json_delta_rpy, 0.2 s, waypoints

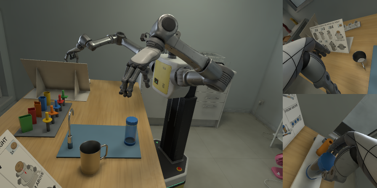R 697 -480 175, 0 1 -100, 90 -44 0, 49, tips 13 19 134, 26 83 136, 7 84 136, -11 47 60. L 610 571 366, 0 0 -100, -91 -42 0, 104, tips 9 10 133, 25 -112 135, 6 -113 135, -11 -113 131. Base. Camera 882 1124 601, -44 -81 -39, -90 43 10

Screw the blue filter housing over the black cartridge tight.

{"right": {"position": {"x": -0.7, "y": -0.3, "z": -0.8}, "rotation": {"roll": -0.3, "pitch": 0.5, "yaw": -27.5}, "grip": 0.32, "thumb": {"thumb_x": -0.1, "thumb_y": 16.4, "thumb_z": -2.8}, "index": {"index_x": -1.5, "index_y": -10.1, "index_z": -1.4}, "middle": {"middle_x": -0.4, "middle_y": -11.2, "middle_z": -2.4}, "ring": {"ring_x": 0.0, "ring_y": 0.1, "ring_z": 0.0}}, "left": {"position": {"x": -0.1, "y": 0.0, "z": 0.1}}}
